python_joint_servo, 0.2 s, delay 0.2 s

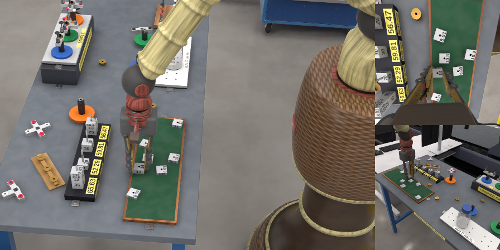R joints -18 40 26 80 0 34 107, 639 196 38, 0 0 -100, -100 -1 0, 27. Torso joints 212. Camera 529 1379 1231, -1 -75 -66, -100 -3 4
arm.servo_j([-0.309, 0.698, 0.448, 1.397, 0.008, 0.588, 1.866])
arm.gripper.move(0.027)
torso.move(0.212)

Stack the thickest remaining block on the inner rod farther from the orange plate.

arm.servo_j([-0.286, 0.743, 0.359, 1.272, 0.005, 0.755, 1.854])
arm.gripper.move(0.018)
